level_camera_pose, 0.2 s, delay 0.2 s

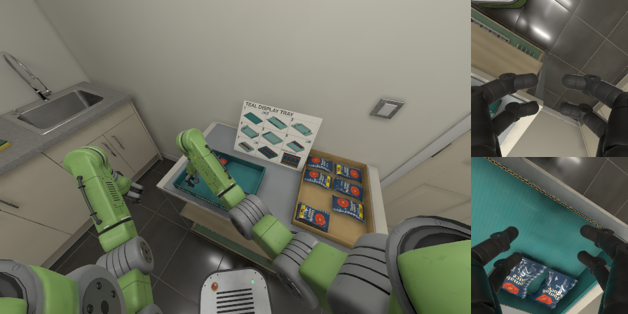R -153 625 390, 0 100 0, -99 0 -12, 73, tips 18 -44 146, 18 45 146, -18 45 146, -18 -45 146. L -429 605 288, 0 100 0, -100 0 -10, 24, tips 19 20 131, 18 -20 131, -18 -20 131, -18 19 130. Base. Camera 741, 0 76 65, 100 0 0
R462656348500600500401500488073t500500500i500500500m500500500r500500500 L393651322500600500400500490024t500500500i500500500m500500500r500500500 B500500500

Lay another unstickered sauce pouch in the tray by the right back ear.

Rr500499500 Lr500500501 B478435582
